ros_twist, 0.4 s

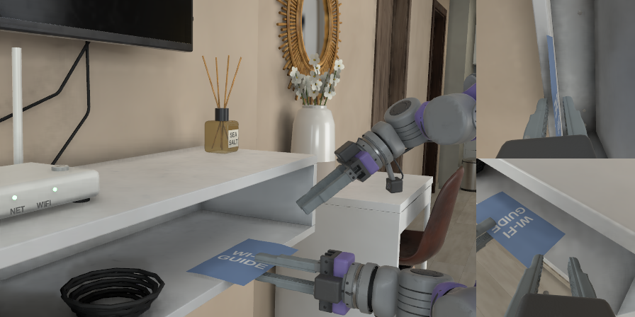R 515 -285 954, 63 46 -62, 59 -81 0, 30. L 517 -121 885, 100 0 -1, 1 0 100, 18. Camera 179 564 1160, 49 -86 -14, -87 -49 1

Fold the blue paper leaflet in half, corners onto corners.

right_twist: {linear: {x: 0.000, y: 0.000, z: 0.000}, angular: {x: 0.00, y: 0.00, z: 0.00}}
right_gripper: {position: 0.030}
left_twist: {linear: {x: 0.016, y: -0.001, z: 0.000}, angular: {x: 0.00, y: 0.00, z: 0.00}}
left_gripper: {position: 0.016}
